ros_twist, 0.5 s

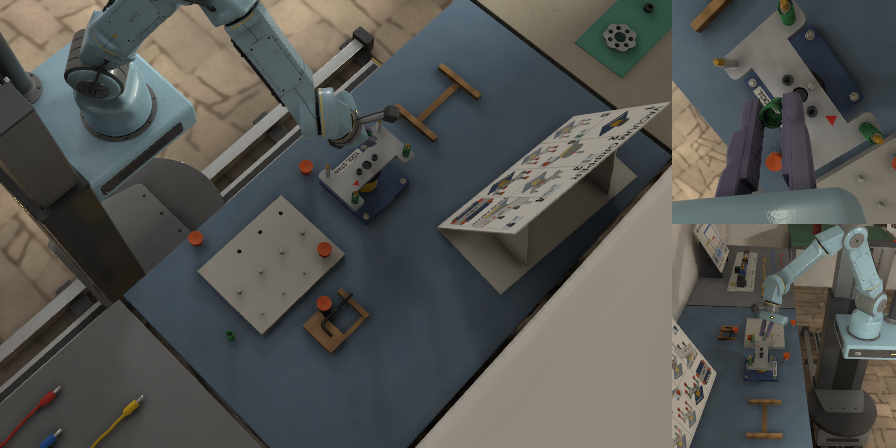R 325 -492 991, 49 -24 -84, -46 -89 -1, 14. Base. Camera -267 -945 2387, 28 25 -93, 70 -72 2

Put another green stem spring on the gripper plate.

twist: {linear: {x: 0.100, y: 0.051, z: -0.032}, angular: {x: 0.00, y: 0.01, z: 0.14}}
gripper: {position: 0.000}
cmd_vel: {linear: {x: 0.000, y: 0.000}, angular: {z: 0.000}}
